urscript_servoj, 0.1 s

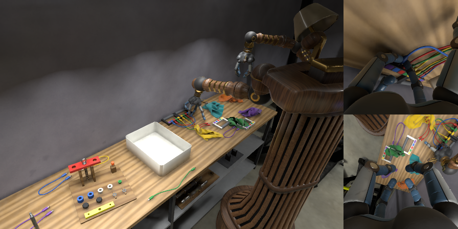R joints 19 106 -78 106 109 -97 82, 547 63 487, 1 0 -100, 99 14 1, 44, tips 0 -32 178, 31 0 179, 0 31 178, -32 0 179. L joints 30 78 -114 60 81 -83 68, 764 362 18, -18 32 -93, -83 -55 -2, 163, tips 0 148 155, 9 4 173, 0 -34 132, -18 5 181. Torso joints 397. Base. Camera -900 1091 1170, 80 -26 -54, -28 -96 5
servoj([0.3401, 1.8531, -1.3535, 1.8532, 1.8941, -1.6928, 1.4247]) # right
rq_move(198) # right
set_thumb([0.000, -0.032, 0.178]) # right
set_index([0.031, 0.000, 0.179]) # right
set_middle([0.000, 0.031, 0.178]) # right
set_ring([-0.032, 0.000, 0.179]) # right
servoj([0.5302, 1.3691, -1.9938, 1.0420, 1.4213, -1.4407, 1.1924]) # left
rq_move(42) # left
set_thumb([0.000, 0.148, 0.155]) # left
set_index([0.009, 0.004, 0.173]) # left
set_middle([0.000, -0.034, 0.132]) # left
set_ring([-0.018, 0.005, 0.181]) # left
set_torso([0.397])
set_base([0.000, 0.000, 0.0000])

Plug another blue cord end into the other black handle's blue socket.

servoj([0.5368, 1.3763, -2.0032, 1.0610, 1.4247, -1.4351, 1.2048]) # left
rq_move(43) # left
set_thumb([0.000, 0.148, 0.154]) # left
set_index([-0.002, 0.001, 0.167]) # left
set_ring([0.000, 0.001, 0.172]) # left
set_base([0.000, 0.000, -0.0005])
